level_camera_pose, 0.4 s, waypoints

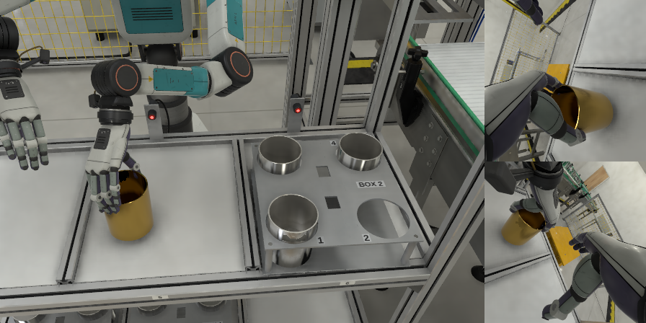R -404 540 606, -10 96 -24, 61 -13 -78, 93, tips 14 -22 116, 22 116 112, 4 117 116, -13 117 112, -28 113 90. L -239 620 575, 29 95 -11, 45 -4 89, 88, tips 17 4 123, 22 -99 120, 4 -98 123, -12 -95 120, -28 -94 102. Camera 733, 1 68 73, 100 -1 0
R399635402490596476561487422093t500500500i500500500m500500500r500500500l500500500 L440655394529595489545496589088t500500500i500500500m500500500r500500500l500500500

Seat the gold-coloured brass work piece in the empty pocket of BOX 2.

Rt501500500 L440650394529595489545496589073t500448491i498520503m501517500r501507501
